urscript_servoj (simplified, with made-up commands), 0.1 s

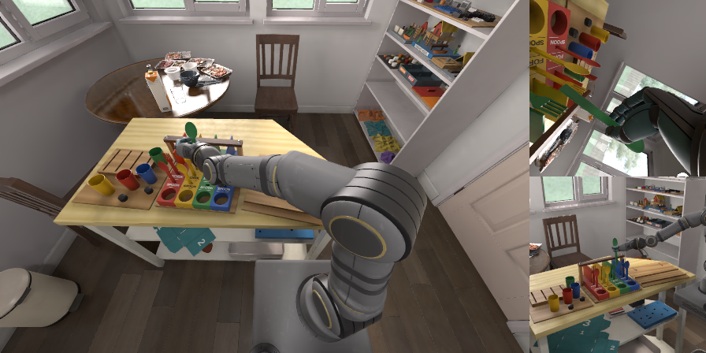R joints -19 9 30 114 20 -21 -94, 460 382 252, 93 8 -36, -4 99 11, 10, tips 11 28 105, 17 50 106, 4 51 105. Torso joints 479. Base. Head 0 52. Camera 15 159 644, 62 0 -78, 0 -100 0
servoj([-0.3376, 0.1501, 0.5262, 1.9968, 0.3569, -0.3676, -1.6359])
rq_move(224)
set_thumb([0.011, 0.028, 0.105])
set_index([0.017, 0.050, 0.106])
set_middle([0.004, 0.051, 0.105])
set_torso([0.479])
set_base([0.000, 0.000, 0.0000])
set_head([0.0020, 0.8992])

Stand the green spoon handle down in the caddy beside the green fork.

servoj([-0.5045, 0.1911, 0.4702, 2.0273, 0.6405, -0.6174, -2.0030])
rq_move(255)
set_thumb([0.011, 0.035, 0.103])
set_index([0.017, 0.047, 0.105])
set_middle([0.004, 0.049, 0.104])
